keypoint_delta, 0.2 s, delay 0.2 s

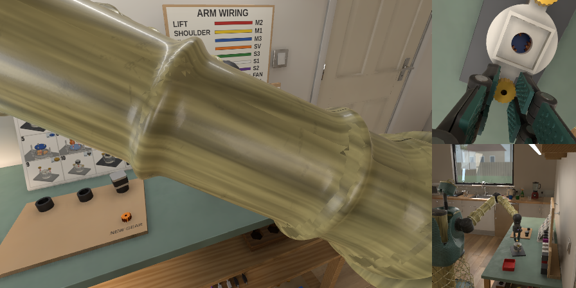R 22 333 572, 0 100 0, 69 0 -72, 21. Camera 1263, -2 47 88, 100 3 0

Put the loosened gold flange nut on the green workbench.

R500501500492499469505499529
